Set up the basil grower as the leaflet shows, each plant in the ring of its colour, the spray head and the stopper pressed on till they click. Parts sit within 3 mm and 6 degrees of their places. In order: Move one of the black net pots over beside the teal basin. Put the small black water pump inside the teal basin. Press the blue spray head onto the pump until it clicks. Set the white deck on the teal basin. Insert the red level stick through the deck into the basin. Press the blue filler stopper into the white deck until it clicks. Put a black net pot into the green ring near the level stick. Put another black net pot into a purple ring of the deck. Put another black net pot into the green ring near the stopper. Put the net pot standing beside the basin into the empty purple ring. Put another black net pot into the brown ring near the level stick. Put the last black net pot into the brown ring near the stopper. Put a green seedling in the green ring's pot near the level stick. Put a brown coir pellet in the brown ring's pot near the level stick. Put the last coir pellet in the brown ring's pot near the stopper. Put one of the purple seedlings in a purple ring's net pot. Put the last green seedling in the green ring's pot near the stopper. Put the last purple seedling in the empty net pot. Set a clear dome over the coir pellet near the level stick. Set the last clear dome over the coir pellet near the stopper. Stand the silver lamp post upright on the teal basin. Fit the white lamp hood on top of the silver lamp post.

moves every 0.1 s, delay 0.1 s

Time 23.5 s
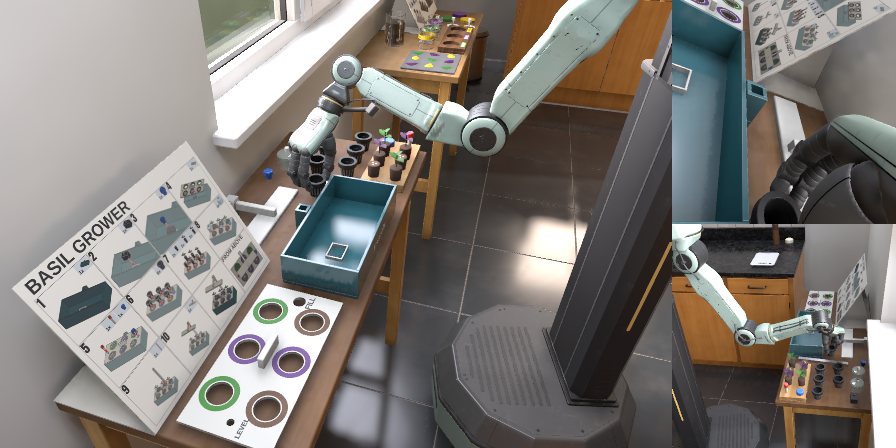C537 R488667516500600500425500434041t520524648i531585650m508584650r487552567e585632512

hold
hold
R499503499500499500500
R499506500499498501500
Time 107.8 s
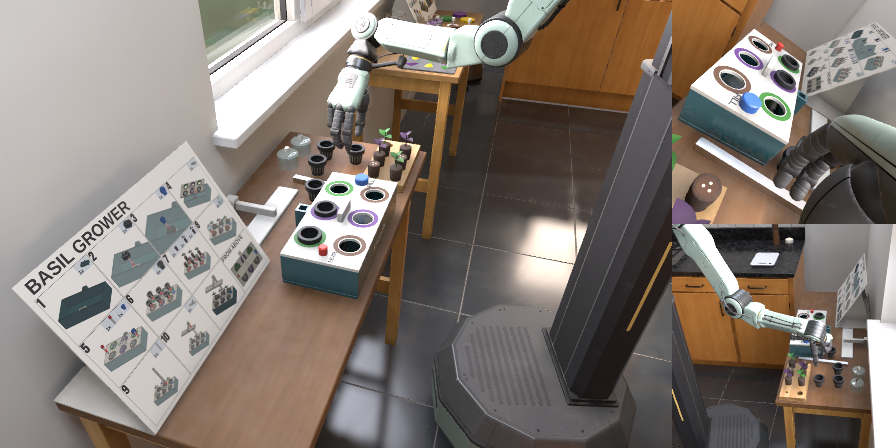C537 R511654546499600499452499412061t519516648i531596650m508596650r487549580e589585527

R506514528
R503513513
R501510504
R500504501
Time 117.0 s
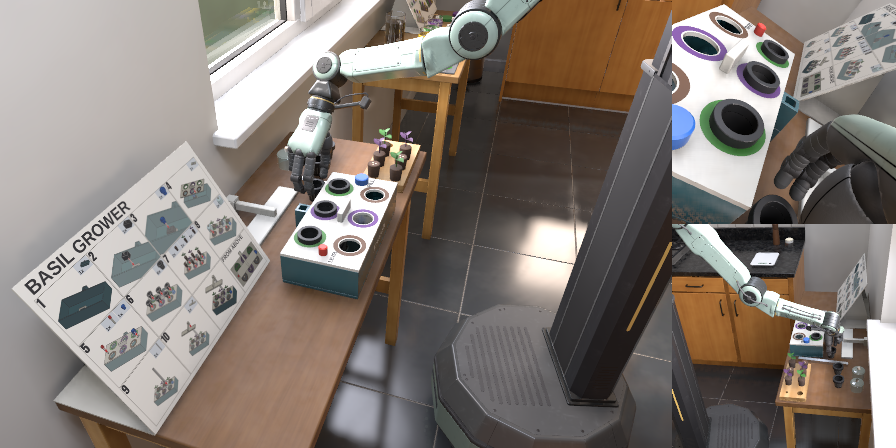C537 R488668516500600500452500412061t520516649i530596650m508596650r487548579e572578517

hold
hold
hold
Rt500502500i500498500m500498500
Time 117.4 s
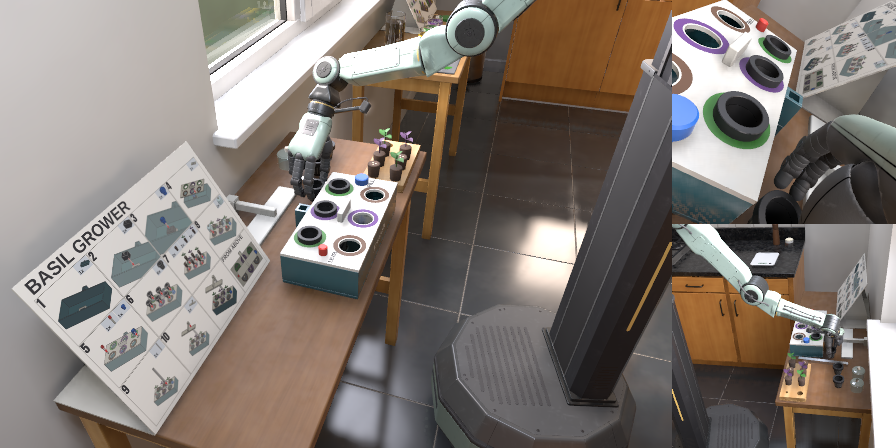C537 R488670516500600500452500412061t520516649i530596650m508596650r487548579e571577518

Rt500505500i500495500m500495500
Rm500495500
Rt500505500i500495500m500495500
Rt500504500i500496500m500495500
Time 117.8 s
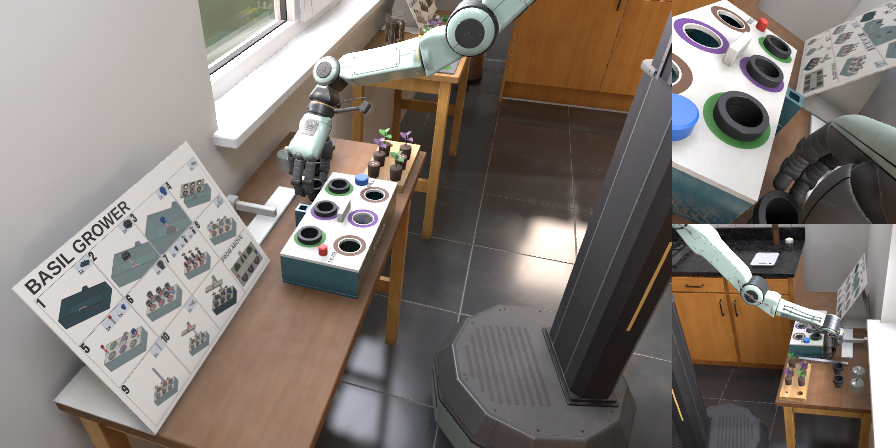C537 R488670516500600500452500412054t520519649i530592650m508592650r487548579e571578518

Rt500504500i500496500m500495500
Rt500504500i500496500m500495500
Rt500504500i500496500m500498500
Rt500499500i500496500m500500499
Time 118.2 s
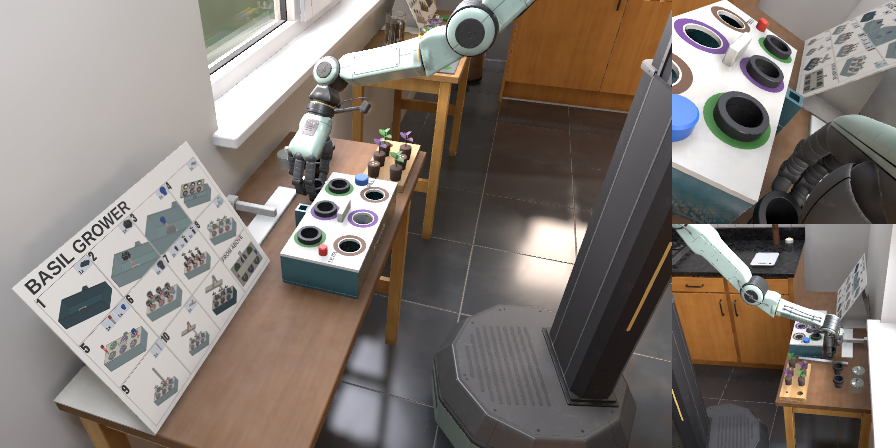C537 R488670516500600500452500412045t520523649i530588650m508587650r487548579e571578518

Rt500503499i501500500m500498499
Rt500507499i500499500m500496499r500500499
Rt501512498i500498499m500495499r500500496
R500498500i499496499m500494499
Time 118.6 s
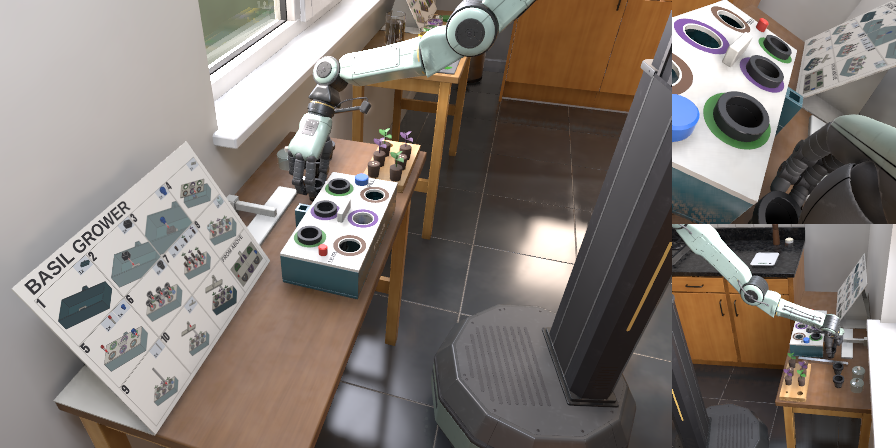C537 R488670516500600500452500412044t520523649i531587650m508586650r487548579e571578518

R500490500i499495499r500500496
R501480499r500500497
R502469498500498500500m500494498r500500497
R503462495500497500500r500501497
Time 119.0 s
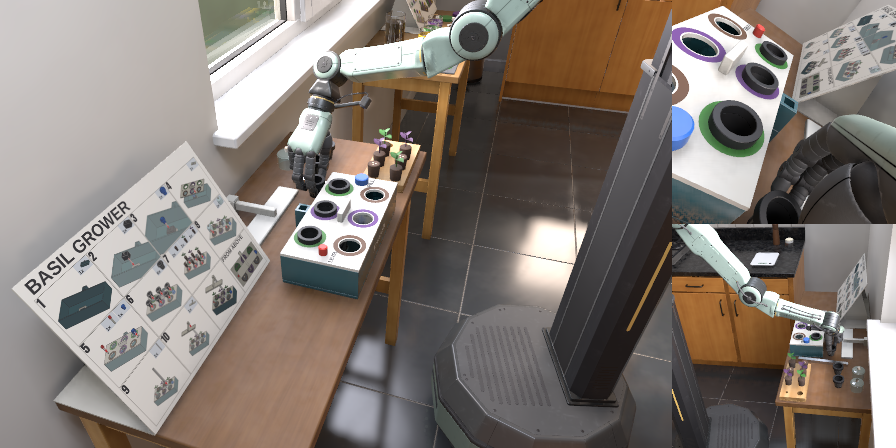C537 R488667516500600500452500412042t520525648i531586650m508586650r487548575e574580516

R505458490500497500500
R509459485500497499500r500501497
R513464477500497499500
R517470469500497499500r500501497
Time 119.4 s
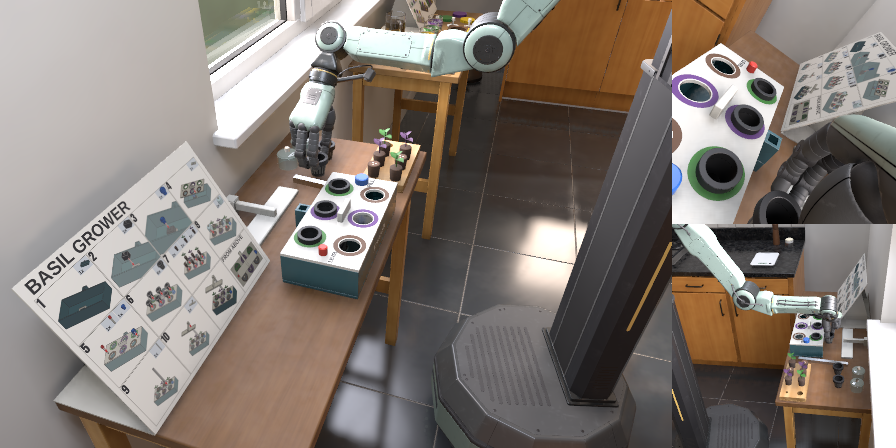C537 R490650513499600500455500411042t520525648i530586650m508586650r487549571e581585513

R520480463500496499500
R522489459499496499500
R524498457499497499500r499502499
R524503457500497499500
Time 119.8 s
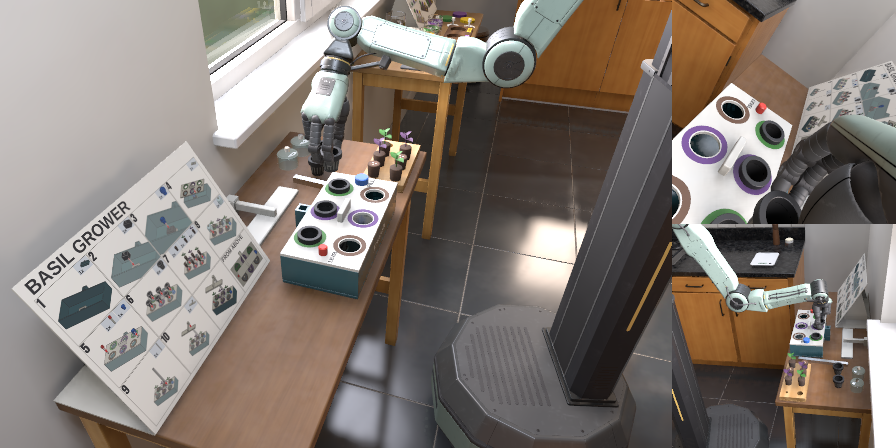C537 R498638499499600501460500408042t520525649i530586650m508586650r487550568e589590505

R524506458499496500500
R523509459499496500500
R520513465499497500500
R516515472499498500500
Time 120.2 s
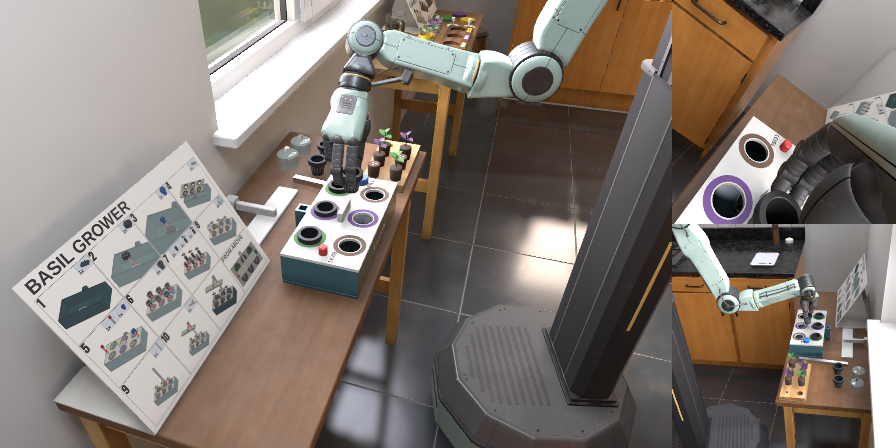C537 R510640477500600501465501406042t520525649i530586650m508586650r486552567e600595498

R510515483499498500500
R504514493
R501509499
hold
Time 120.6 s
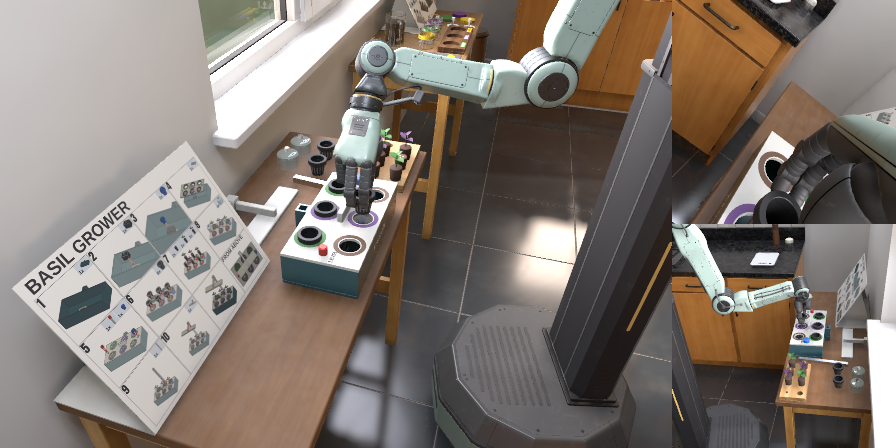C537 R514647469500600500468500405042t520525649i530586650m508586650r486552567e605596496

R500500500500500500500
hold
hold
R500506500500499501500
